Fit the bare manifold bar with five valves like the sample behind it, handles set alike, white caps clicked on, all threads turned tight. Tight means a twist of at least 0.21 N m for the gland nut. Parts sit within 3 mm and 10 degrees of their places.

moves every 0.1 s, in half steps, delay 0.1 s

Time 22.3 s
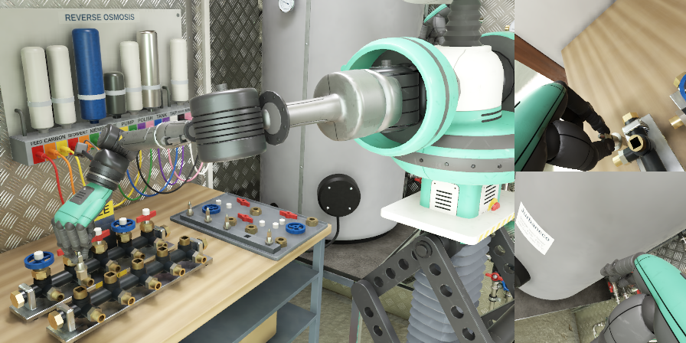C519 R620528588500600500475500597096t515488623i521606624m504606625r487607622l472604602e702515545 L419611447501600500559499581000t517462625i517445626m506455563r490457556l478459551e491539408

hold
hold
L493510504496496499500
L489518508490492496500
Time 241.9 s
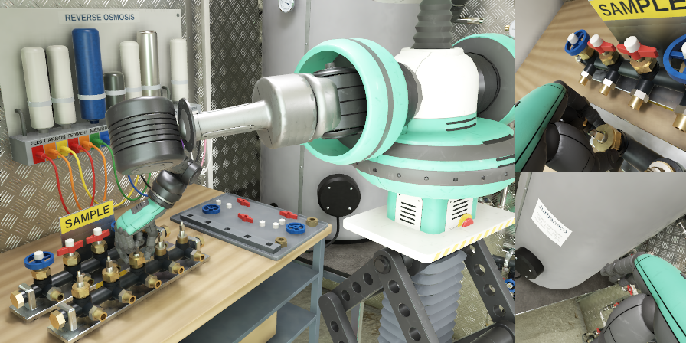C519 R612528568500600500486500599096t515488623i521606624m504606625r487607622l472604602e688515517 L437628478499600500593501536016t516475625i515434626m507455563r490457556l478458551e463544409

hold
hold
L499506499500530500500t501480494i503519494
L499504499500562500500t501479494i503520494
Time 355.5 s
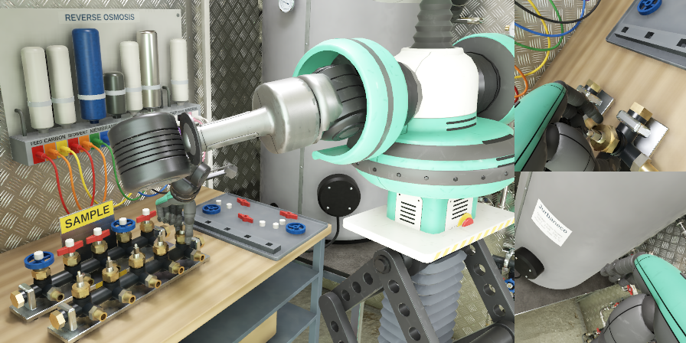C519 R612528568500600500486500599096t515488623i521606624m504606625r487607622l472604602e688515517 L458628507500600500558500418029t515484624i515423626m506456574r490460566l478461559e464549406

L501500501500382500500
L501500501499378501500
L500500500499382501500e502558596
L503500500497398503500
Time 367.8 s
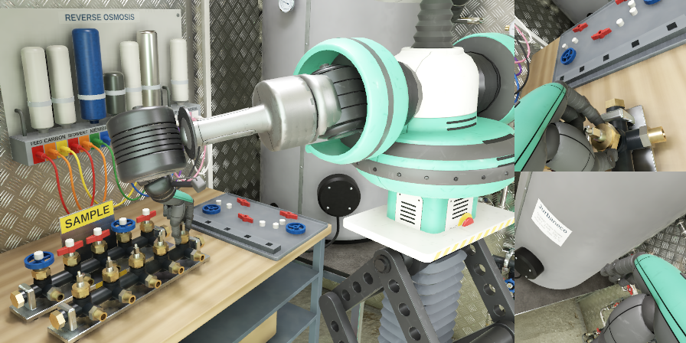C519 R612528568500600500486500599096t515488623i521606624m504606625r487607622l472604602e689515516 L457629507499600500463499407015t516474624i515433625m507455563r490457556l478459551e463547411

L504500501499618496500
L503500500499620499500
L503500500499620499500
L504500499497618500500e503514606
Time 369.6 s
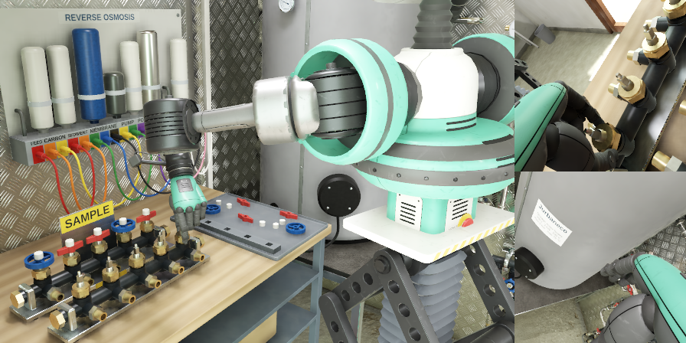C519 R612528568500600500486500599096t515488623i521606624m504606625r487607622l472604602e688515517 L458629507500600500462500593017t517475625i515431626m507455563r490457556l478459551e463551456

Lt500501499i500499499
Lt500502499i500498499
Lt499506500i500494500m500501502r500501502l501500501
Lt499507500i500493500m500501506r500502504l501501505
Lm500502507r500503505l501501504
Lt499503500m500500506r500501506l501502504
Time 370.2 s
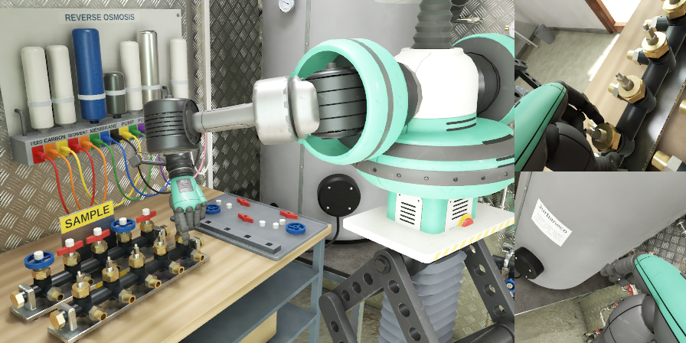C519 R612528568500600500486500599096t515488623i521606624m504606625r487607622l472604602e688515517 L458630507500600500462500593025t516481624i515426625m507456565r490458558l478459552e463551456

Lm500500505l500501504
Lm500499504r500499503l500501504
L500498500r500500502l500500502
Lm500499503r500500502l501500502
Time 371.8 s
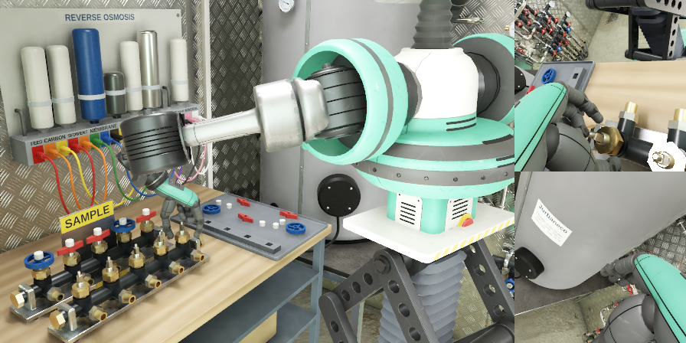C519 R612528568500600500486500599096t515488623i521606624m504606625r487607622l472604602e688515517 L458629507499600499403499477029t515484624i515423625m506456575r490460566l479461560e460553432

L501500499503430500500
L501498499503460500500
hold
hold
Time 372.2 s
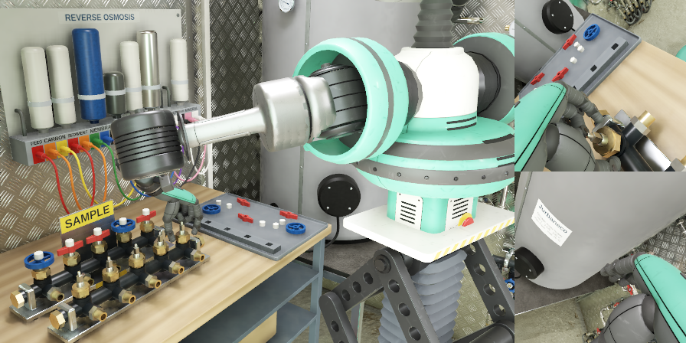C519 R612528568500600500486500599096t515488623i521606624m504606625r487607622l472604602e689515517 L458628507500600500425500434029t515484624i515423625m506456575r490460566l479461560e461550420

hold
L499502501t500495500i500504500
L497502503
L497504503i500504500
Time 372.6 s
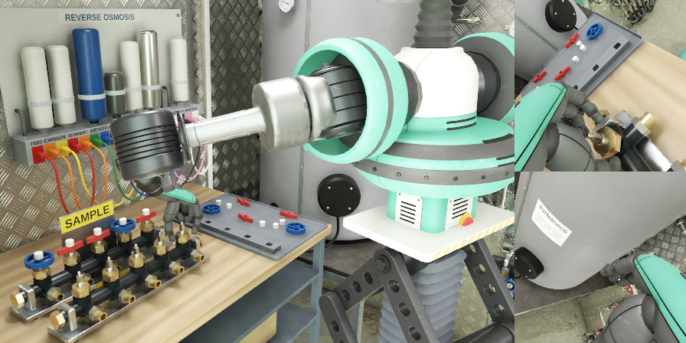C519 R612528568500600500486500599096t515488623i521606624m504606625r487607622l472604602e689515517 L458628507500600500425500433028t515483624i515424625m506456574r490460566l479461560e461550420

Lt500497500i500503500
L500504500t499497500i499504500
L500504500t499501500
Li500504500
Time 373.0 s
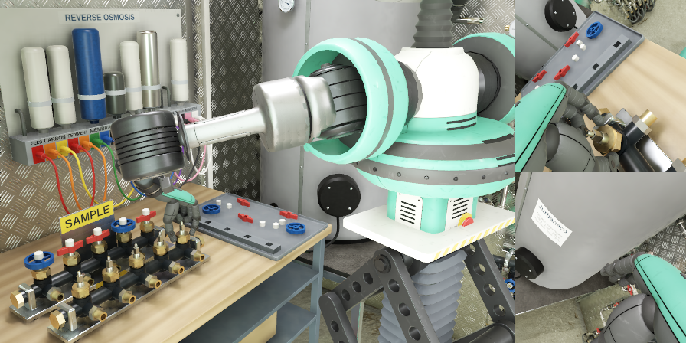C519 R612528568500600500486500599096t515488623i521606624m504606625r487607622l472604602e689515517 L457629507500600500425500433022t515479624i515429625m506456574r490460566l479461560e461550420

Lt500502500i500504500
Li500504500
L500500500500506500500i500504500
L500500500500532500500i500504500
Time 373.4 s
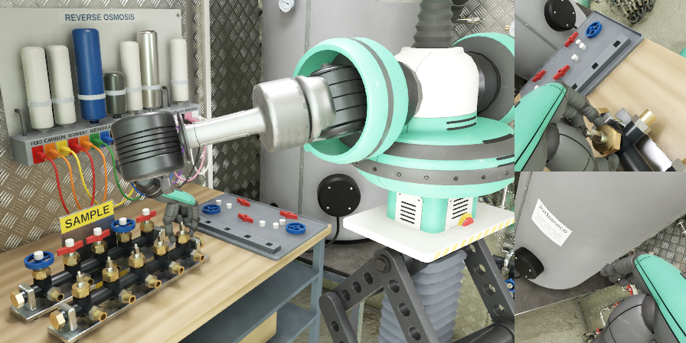C519 R612528568500600500486500599096t515488623i521606624m504606625r487607622l472604602e689515517 L457630508500600500425500434021t515481624i515432625m506457574r490460566l479461560e461550420

L500500500500562500500i500504500e495510552
L500500500500592500500t500497500i500502500
L500500500499612501500t501490499i501508498m500500498r500500498l500499498
L500498500499622501500t501484497i502515495m500500497r500500497l500500497e506508606
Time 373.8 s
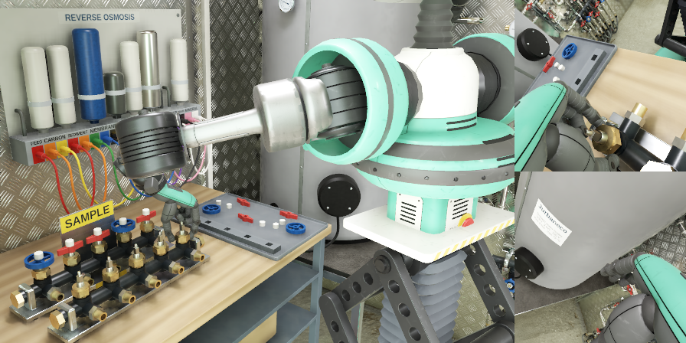C519 R612528568500600500486500599096t515488623i521606624m504606625r487607622l472604602e688515517 L458630507500600500409500458021t515481624i515434626m506457574r490460566l479461560e460553430

L499498499499624501500t501482495i503519493m500500497r500500497l501500497
L499498499500624500500t501484496i503519493m500500497r500500497l501500497
L497498497497620500500t501483496i504522493m500500497r500500497e515492569
L496496499499606501500m500500497r500500497l500500498
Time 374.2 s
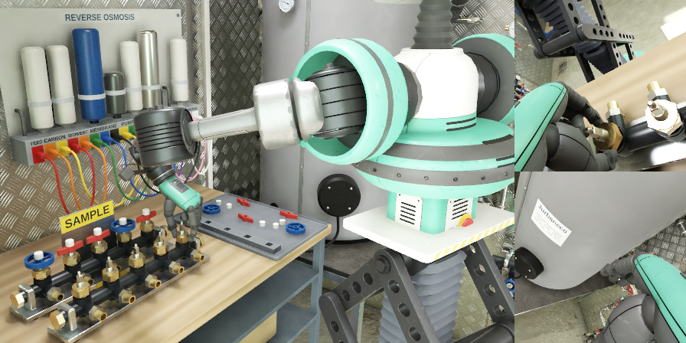C519 R612528568500600500486500599096t515488623i521606624m504606625r487607622l472604602e688515517 L458630507500600501413500550014t516475624i515435625m506456571r490460562l479461556e462554449

L494496500499586501500m500500497r500500497l500500498
L496498501499550501500m500500497l500500498
L496498501500520503500t501485496i503522492m500500497r500499498l500499498
L496498501501504501500
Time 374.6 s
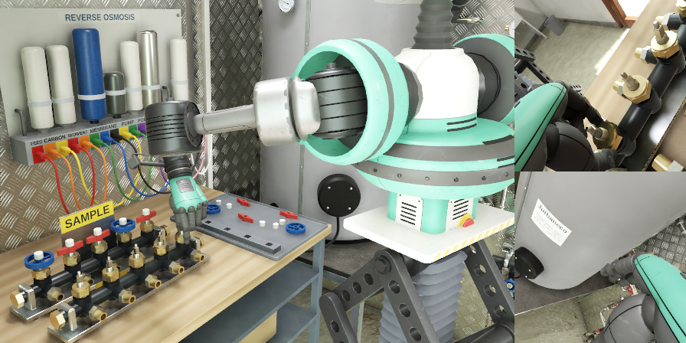C519 R612528568500600500486500599096t515488623i521606624m504606625r487607622l472604602e688515517 L458630507501600499456501590014t515474624i515434626m506456567r491460559l479461554e463553456

Lm500499497r499499498l500499499
L496498501
Lt501489497i503517495r500499499
Lt500496499i501506499m500501501r501500500
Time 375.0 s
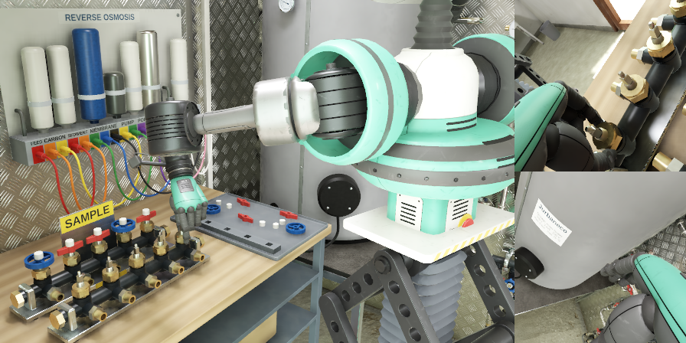C519 R612528568500600500486500599096t515488623i521606624m504606625r487607622l472604602e688515517 L458630507500600499458501591014t515474624i515434626m506455563r490459557l478459552e463553456

Lt500501500i500499500r501500501
Lt500501500i500499500
Lt500502500i500499499m500500501
Lt500503500i500500499
Lt501506500i501495499m500500502r499501501l500501501
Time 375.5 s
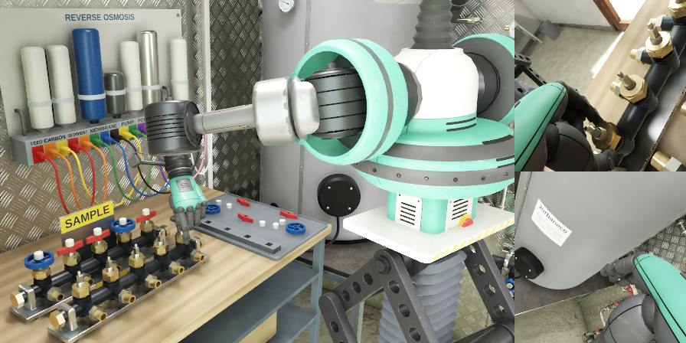C519 R612528568500600500486500599096t515488623i521606624m504606625r487607622l472604602e688515517 L457630507500600500458500591017t514475624i514430626m506456564r491459558l479459552e463552456

Lt501509501i501491500m500500505r499501502l500501504
Lt501506501m500500506r499499505l500501503
Lt500503500i500497500m500500506r500499504
Li500501500m500500504r500500504l500500502
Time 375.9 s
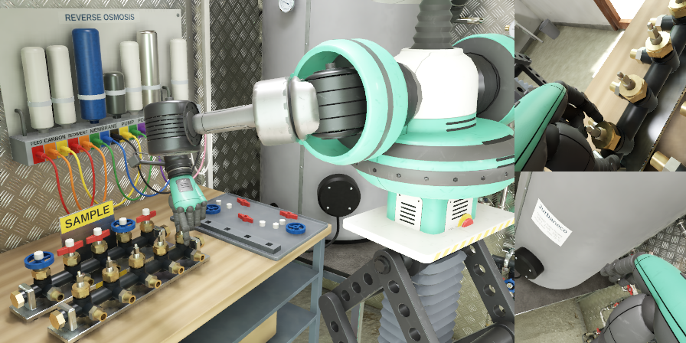C519 R612528568500600500486500599096t515488623i521606624m504606625r487607622l472604602e688515517 L457630507500600500458500591029t515483624i515422626m506456569r490460560l478460555e463552456

Lr500501503
L500498500m500500503r500500502
Lr500500502l501500502
L500498500500496500500
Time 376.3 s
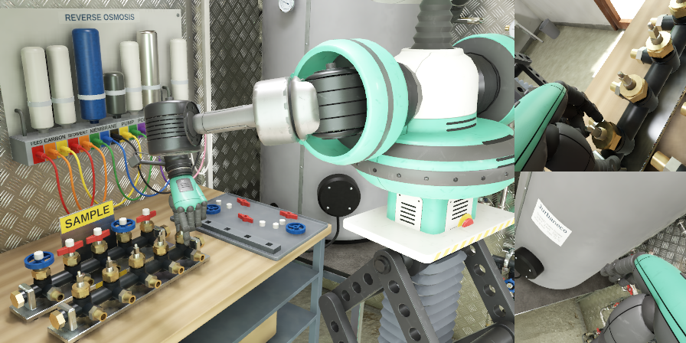C519 R612528568500600500486500599096t515488623i521606624m504606625r487607622l472604602e688515517 L458630507500600500458500591029t515483624i515422625m506457573r490460565l478461557e463552456

L501496499500476500500
L503492497500454500500l500500501
L503494497500430500500e493500476
L501498499500418500500m500500499
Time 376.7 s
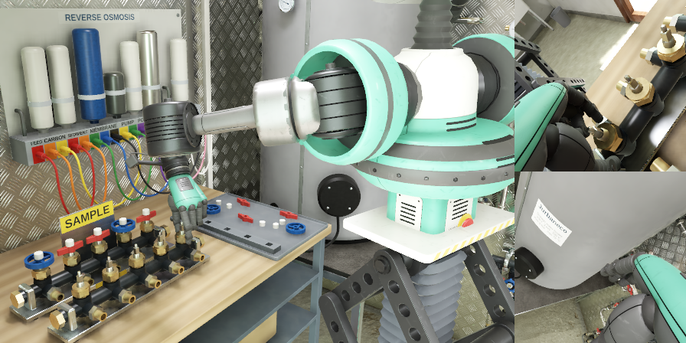C519 R612528568500600500486500599096t515488623i521606624m504606625r487607622l472604602e688515517 L458629507500600500444500583029t515483624i515422625m506457575r490460566l479461559e463553455

L500498500500422500500
L500500500501438499500
L500498500503464500500
hold
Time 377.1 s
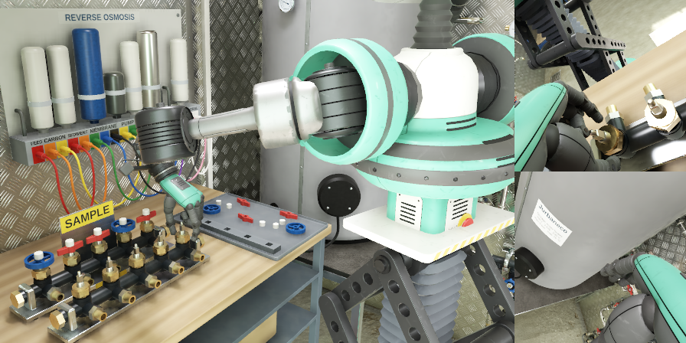C519 R612528568500600500486500599096t515488623i521606624m504606625r487607622l472604602e688515517 L458628507500600499410500544029t515483624i515422625m506457574r490460566l479461559e461553448

L500498500500498500500
L500500500
hold
Lt500498500i500503500
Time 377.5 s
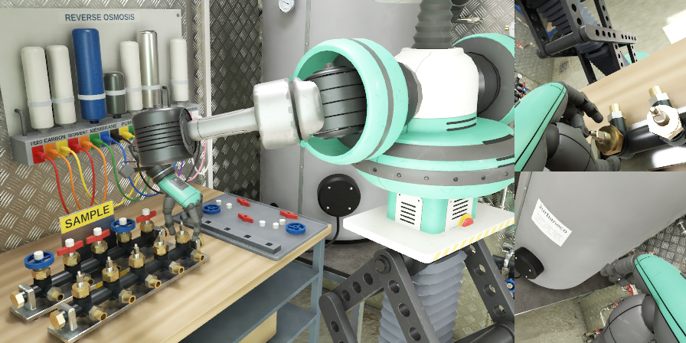C519 R612528568500600500486500599096t515488623i521606624m504606625r487607622l472604602e688515517 L458628507500600500408500538029t515483624i515422625m506457574r490460566l479461559e461553446

L500502503500498500500t500496500i500505500
L499502504500496500500t500496500i500505500
L500502503t500496500i500505500
L500502500t500497500i500505500
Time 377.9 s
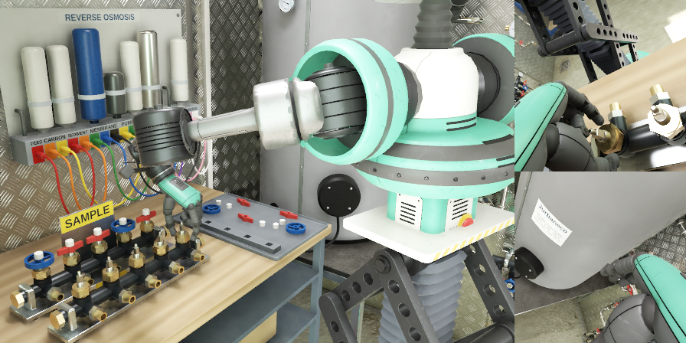C519 R612528568500600500486500599096t515488623i521606624m504606625r487607622l472604602e688515517 L458629507500600500407500537023t515480624i515427626m506457574r490460566l479461559e461554447

L500504500t500497500i500505500
L500504500t500497500i500506500
L500504500t500496500i500506500
Lt500501500i500501499
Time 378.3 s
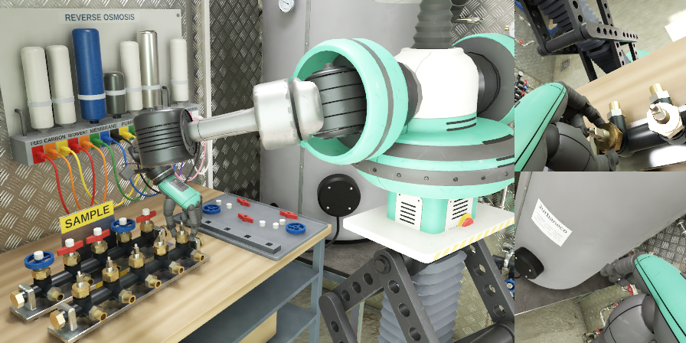C519 R612528568500600500486500599096t515488623i521606624m504606625r487607622l472604602e688515517 L458629507500600500407500537017t515477624i515433626m506457574r490460566l479461559e461554447

Lt501487497i502514496m500500499r500500499l500500499
Lt502472491i504528489m500500497r500500497l500500497
Lt504462485i507536483l501500497
Li507535483m500500497r500500497
Lt506464485i507536482m500500497r500500497l501499498
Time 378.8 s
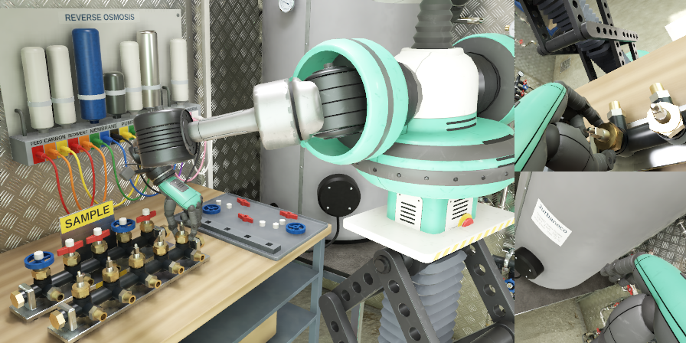C519 R612528568500600500486500599096t515488623i521606624m504606625r487607622l472604602e688515517 L458630508500600500407500537013t513474624i515436625m506457571r490460563l479461556e461554447

Lt507464485m500500497l500499498
Lm500500497r500500497l500500498
Lm500500497l500500498
L497500497500512500500t508464485m500500497r500499497l500499498
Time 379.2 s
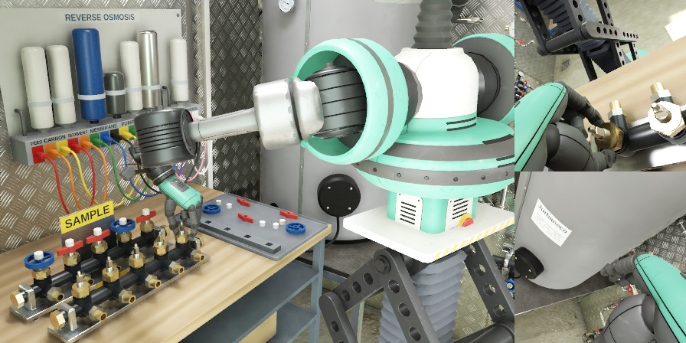C519 R612528568500600500486500599096t515488623i521606624m504606625r487607622l472604602e688515517 L458630508500600500407500537012t513473624i516436625m506456567r490460560l479460554e462554447

L499500499500524500500
L499500499500532500500m500499497r500499498l500499498
L499500496500532500500
L499500496499532501500e503492517
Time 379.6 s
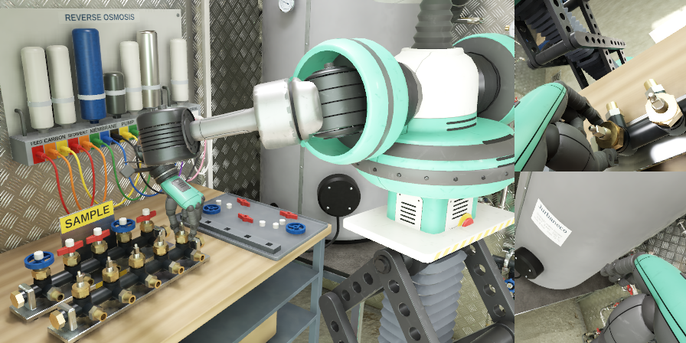C519 R612528568500600500486500599096t515488623i521606624m504606625r487607622l472604602e688515517 L458630508500600500414500551012t515473624i516436625m506456564r490459557l478459551e462554450

L497500497499532501500m500499499r499499499
L497500497500534500500
L497500497500534500500
L497500497499532501500
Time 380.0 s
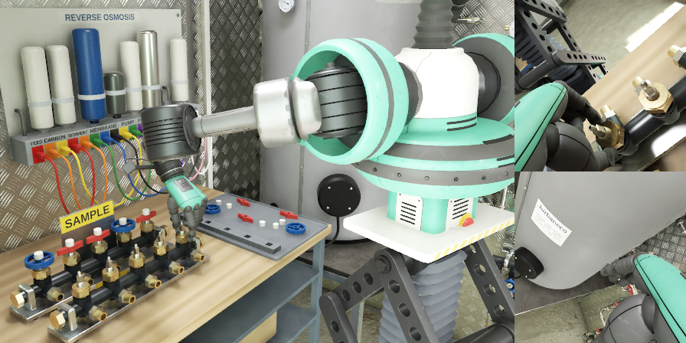C519 R612528568500600500486500599096t515488623i521606624m504606625r487607622l472604602e688515517 L459630508500600500428500569013t516473624i515436625m506455562r490458556l478459551e463554453

L497500497499532501500
L497500497500534500500
L497500497500532500500
L496500499500520500500
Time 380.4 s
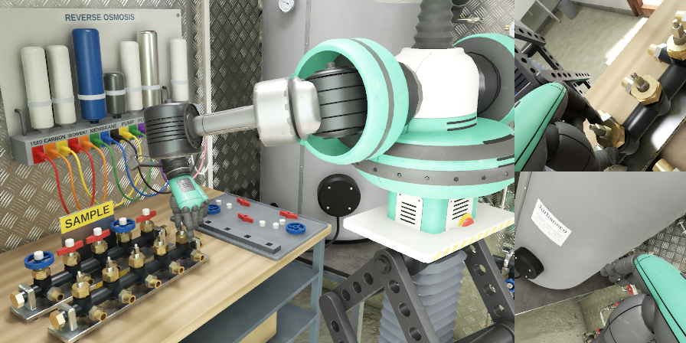C519 R612528568500600500486500599096t515488623i521606624m504606625r487607622l472604602e688515517 L459630508500600500445500584013t518473624i515436625m506455562r490458556l478459551e463553455

Lt501465485r500499499
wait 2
L494498497t499482494i503519493
Lt501500500i500501500
Lt500501500i500499500
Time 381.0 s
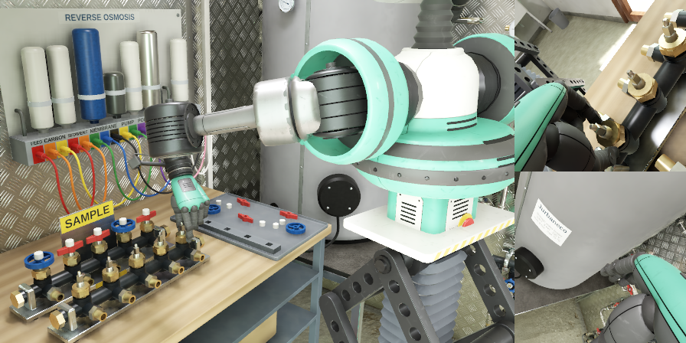C519 R612528568500600500486500599096t515488623i521606624m504606625r487607622l472604602e688515517 L459630508500600500450500587013t518473624i515435625m506455562r490457556l478459551e463553456

Lt500501500i500499500
Lt500501500i500499500
Lt500502500i500499500
Lt499508500i500492500m500501504r500500503l500501503
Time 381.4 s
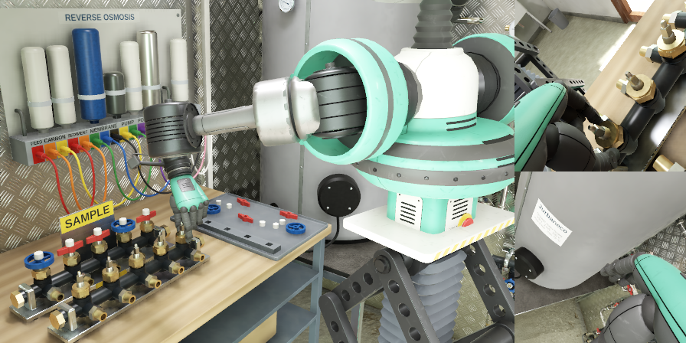C519 R612528568500600500486500599096t515488623i521606624m504606625r487607622l472604602e688515517 L459630508500600500450500587017t518475624i515432625m506455562r490457556l478459551e463553455

Lt498509500i501488500m500502507r500501504
Li501492500m500502507r500502507l501502506
Lt498502500i500498500m500500506r500501504l500500504
Lm500500505r500499503l500500503
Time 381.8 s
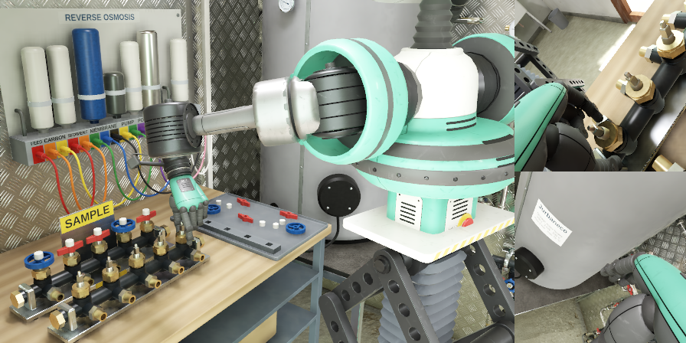C519 R612528568500600500486500599096t515488623i521606624m504606625r487607622l472604602e688515517 L458630507500600500450500587030t517484624i515422625m506457570r490459562l479460556e463553455

Lr500500502l500500502
Lr500500502
hold
Lr500501501l501500501
L500498500r500501501
L499496499500490500500
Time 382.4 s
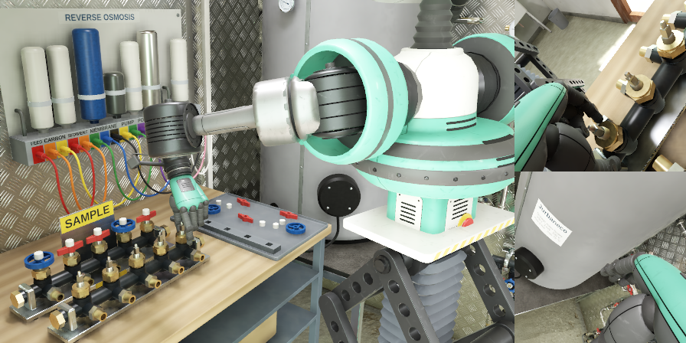C519 R612528568500600500486500599096t515488623i521606624m504606625r487607622l472604602e688515517 L459630507500600500450500587029t516484624i515423626m506457574r490459565l479460559e463553455

L497492497500472500500r500500501
L496494496500458500500e494496486
L499496499500452500500
L500498500500462500500
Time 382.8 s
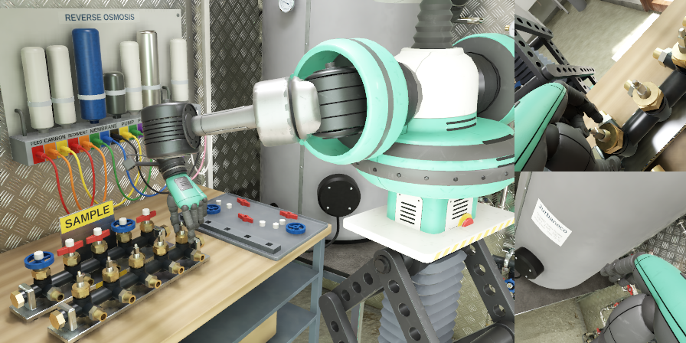C519 R612528568500600500486500599096t515488623i521606624m504606625r487607622l472604602e688515517 L458629507500600500434500575029t516484624i515423626m506457574r490459566l479460559e463553454

L500500500500480500500
hold
hold
Lt499498500i500503500
L500502500t499495500i500505500
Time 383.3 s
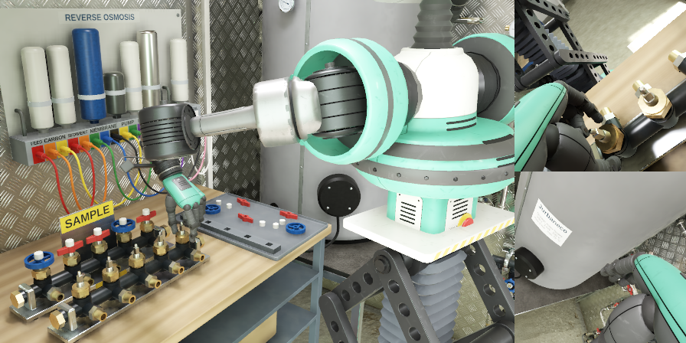C519 R612528568500600500486500599096t515488623i521606624m504606625r487607622l472604602e688515517 L458628507500600500424500565029t516484624i515423626m506457574r490459566l479460559e462553452

Li500506500
L500504500t500496500i500506500
L500504500t500496500i500506500
L500504500i500506500
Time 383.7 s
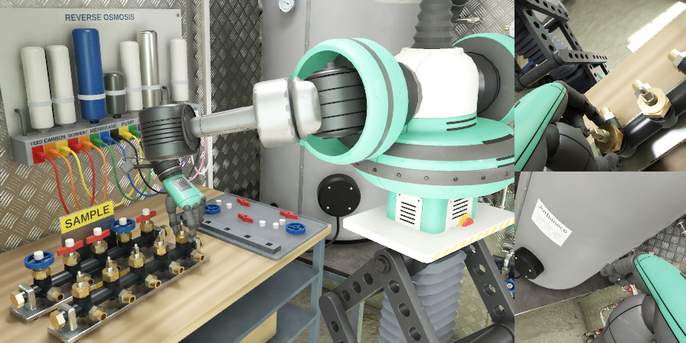C519 R612528568500600500486500599096t515488623i521606624m504606625r487607622l472604602e688515517 L458629507500600500424500565021t515479624i515429626m507457574r490459566l479460559e462553452

Lt500496500i500506500
Lt500499500i500501500
Lt501487497i502515496m500500499r500500499l500500499
L500502500t503473491i505528488m500500497r500500497l500500497
Lt504462484i507537481
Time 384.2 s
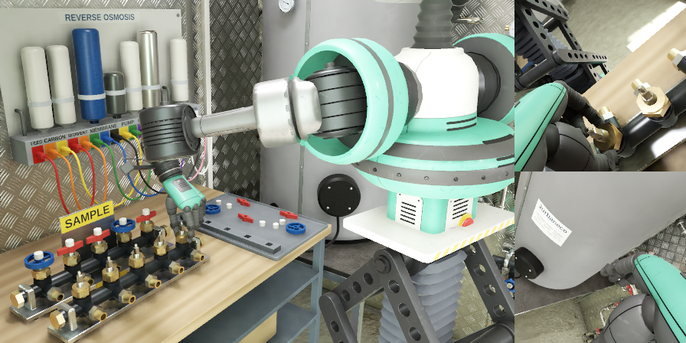C519 R612528568500600500486500599096t515488623i521606624m504606625r487607622l472604602e688515517 L458630507500600500424500565015t515475624i515434626m507457573r490459565l479460559e462553452

L499500499t504463485m500500497r500500497l501500498
Li506536482m500500497r500500497l501499498
Lt508465485m500500497l501499498
Lt509465485m500500497r500500497l500500498
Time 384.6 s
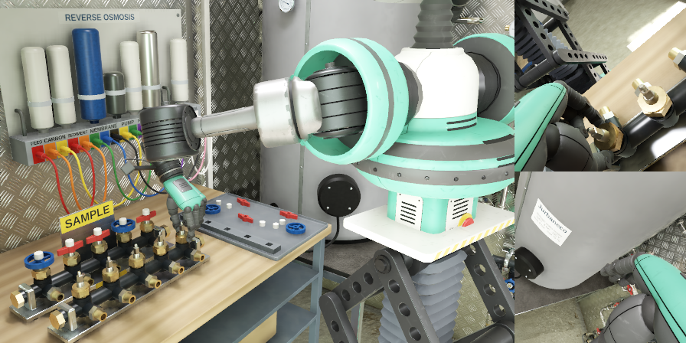C519 R612528568500600500486500599096t515488623i521606624m504606625r487607622l472604602e689515517 L458630507500600500425500566012t511473623i516436625m507457569r490459561l479460555e462553452

L496498499500502500500t510465485m500500497l500500498
L497498500500514500500m500500497r500499497l500500498
L499500499500526500500
L497500497499532501500m500499498r500499498l500499498
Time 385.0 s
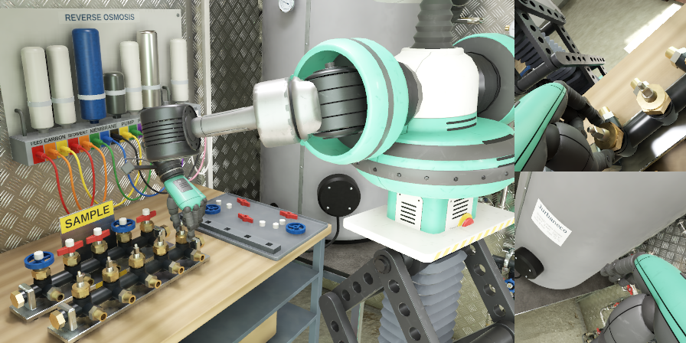C519 R612528568500600500486500599096t515488623i521606624m504606625r487607622l472604602e689515517 L459630507500600500429500570012t513473623i516436625m507457565r490459558l479460553e463554453

L497498497499534501500
L497500497500534500500
L497500497500534500500m500499499r499499499
L496500496499534501500
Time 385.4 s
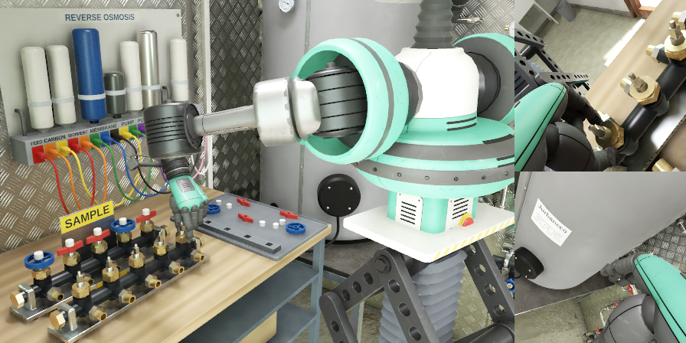C519 R612528568500600500486500599096t515488623i521606624m504606625r487607622l472604602e689515517 L459630508501600500447500585012t518473624i515436625m507456564r490458557l478459551e463553455

L496500496499534501500e500488508
L494498497499522501500t500465485r500499499
hold
hold
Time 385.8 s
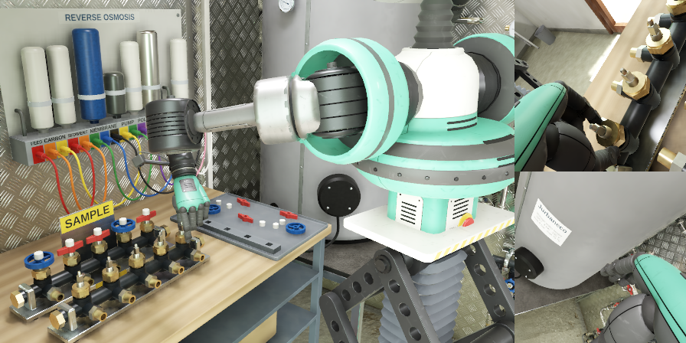C519 R612528568500600500486500599096t515488623i521606624m504606625r487607622l472604602e689515517 L459630507500600500463500593013t520473624i515436625m507455563r490457556l478459551e463552456

Lt499473490i505528488
Lt500491498i502510498
Lt501500500i500499500
Lt500501500
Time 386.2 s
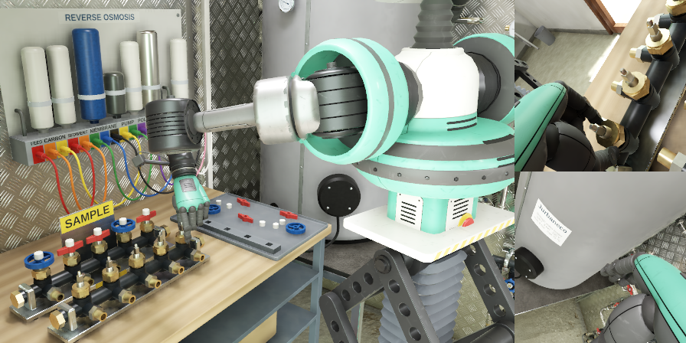C519 R612528568500600500486500599096t515488623i521606624m504606625r487607622l472604602e688515517 L459630507500600500463500593014t519474624i515434625m507455563r490457556l478459551e463552457

L494500497t500501500i500499500
Lt500502500i500499500
Lt500506500i500496500m500501502r500501502l500501501
Lt498511500i500489500m500501505l501502503
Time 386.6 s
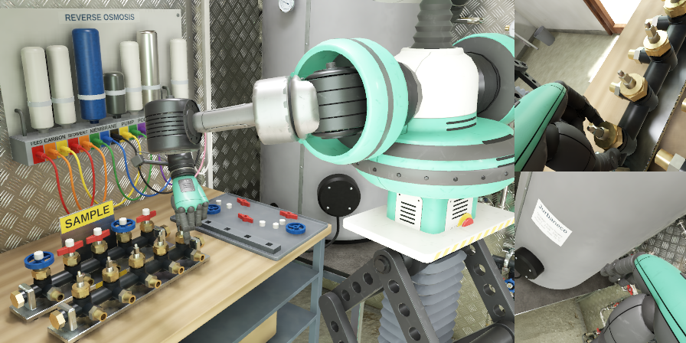C519 R612528568500600500486500599096t515488623i521606624m504606625r487607622l472604602e688515517 L458630507500600500463500593018t519476624i515431626m507455563r490457556l478459551e463552456

Lt497507500m500502507r500502506l501502505
Li500495500m500501507r500501504
Lm499500506
Lr500500502l500500502
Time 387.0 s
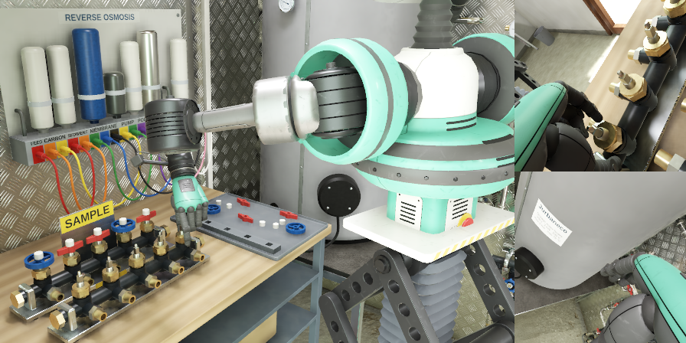C519 R612528568500600500486500599096t515488623i521606624m504606625r487607622l472604602e688515517 L458630507500600500463500593030t516484624i515422626m507457571r490459561l479461556e463552456

Lt499499501i500501500
Lm500500501r500500502l500500502
L500498500r500500502l500500502
Lr500500502
L500496500500496500500r500500502
L499494499500470500500
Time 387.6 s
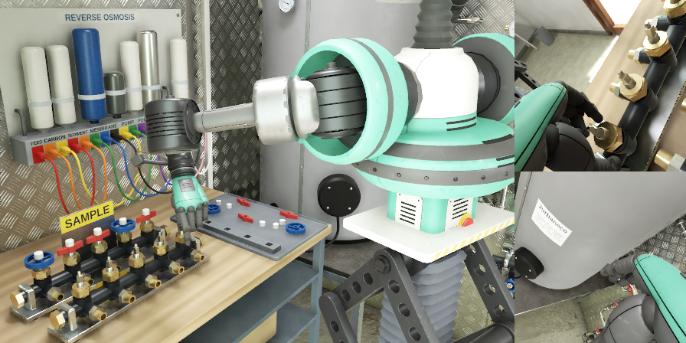C519 R612528568500600500486500599096t515488623i521606624m504606625r487607622l472604602e688515517 L458630507500600500463500593029t515484625i515422626m506457574r490459564l478461559e463552456

L497492497500438500500r500501501
L497496497503406500500
L499498499503388500500e488506448
L499500499500380500500
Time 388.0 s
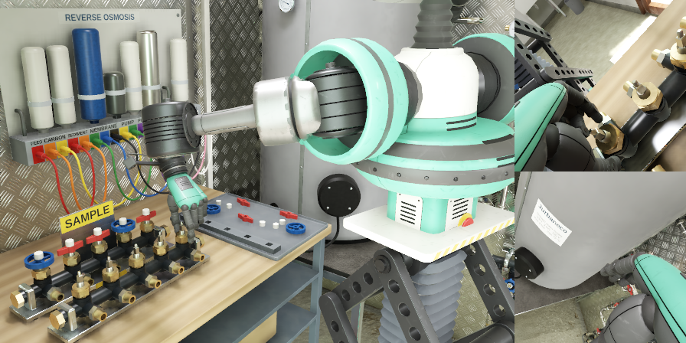C519 R612528568500600500486500599096t515488623i521606624m504606625r487607622l472604602e689515517 L458628507499600500431500573029t515483625i515422626m506457574r490460566l478461559e462553453

L500498500500380500500
L501500499501394499500
L500498500501414499500e494488422
L500498500501448499500
